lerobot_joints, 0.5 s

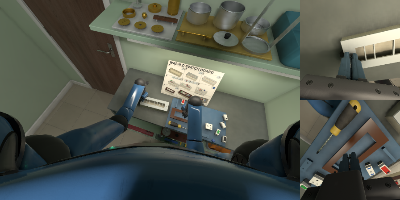R joints 7 -5 104 -1 -99 -133, 401 -256 933, -1 -1 -100, 81 59 -1, 7. L joints -16 23 61 0 -84 158, 551 75 900, 0 -1 -100, -62 -79 0, 7. Torso joints 845. Base. Camera 94 1 1752, 47 1 -88, 2 -100 0
{"right_j1.pos": 6.7, "right_j2.pos": -5.0, "right_j3.pos": 103.9, "right_j4.pos": -0.8, "right_j5.pos": -99.2, "right_j6.pos": -132.7, "right_grip.pos": 8, "left_j1.pos": -16.5, "left_j2.pos": 23.5, "left_j3.pos": 61.0, "left_j4.pos": 0.2, "left_j5.pos": -84.2, "left_j6.pos": 158.3, "left_grip.pos": 8, "t1.pos": 845.0, "forward.pos": 0.0, "left.pos": 0.0, "turn_left.pos": 0.0}

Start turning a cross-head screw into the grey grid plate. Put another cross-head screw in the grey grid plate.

{"right_j1.pos": -9.2, "right_j2.pos": 8.1, "right_j3.pos": 88.6, "right_j4.pos": -0.1, "right_j5.pos": -96.6, "right_j6.pos": -153.2, "right_grip.pos": 0, "left_j1.pos": -16.5, "left_j2.pos": 23.5, "left_j3.pos": 60.9, "left_j4.pos": 0.2, "left_j5.pos": -84.1, "left_j6.pos": 158.3, "left_grip.pos": 0, "t1.pos": 844.9, "forward.pos": 0.1, "left.pos": 0.1, "turn_left.pos": 0.0}
